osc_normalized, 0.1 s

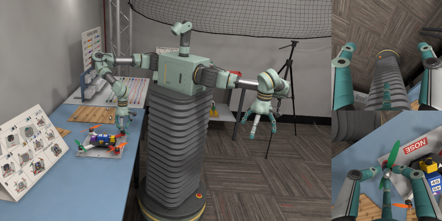R 372 -164 80, 0 0 -100, 95 -31 0, 30, tips 0 -23 147, 20 11 146, -20 12 147. L 204 579 304, 0 0 -100, 99 15 0, 142, tips 0 82 147, 71 -41 147, -71 -41 147. Base. Camera 1245 873 810, -71 -57 -41, -65 76 6

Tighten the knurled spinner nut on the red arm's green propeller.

[-0.003, 0.006, 0.001, 0.002, -0.002, 0.360, 0.66, 0.000, 0.034, 0.000, -0.016, -0.014, 0.000, 0.023, -0.019, -0.002, 0.000, 0.000, 0.000, 0.000, 0.000, 0.000, -1.00, 0.000, 0.000, 0.000, 0.000, 0.000, 0.000, 0.000, 0.000, 0.000, 0.000, 0.000, 0.000]
